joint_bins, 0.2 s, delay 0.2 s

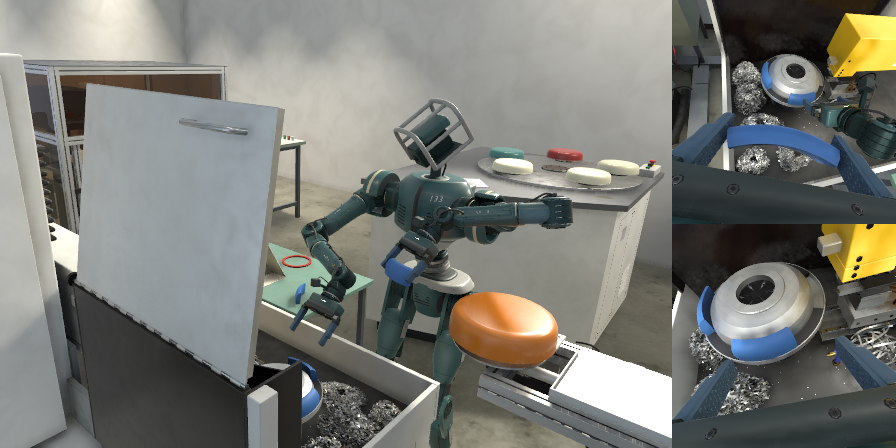R joints 65 18 -84 81 19 -68 -103, 635 -54 946, 76 -3 -65, -3 -100 1, 110. L joints 127 54 -118 130 63 -52 -112, 482 147 1164, 70 -26 -66, -35 -94 0, 107. Torso joints 466. Base. Camera 1637 848 1747, -74 -59 -32, -64 77 3

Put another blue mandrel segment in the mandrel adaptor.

125 155 124 161 124 122 137 255 128 128 128 128 128 128 128 224 128 128 128 128
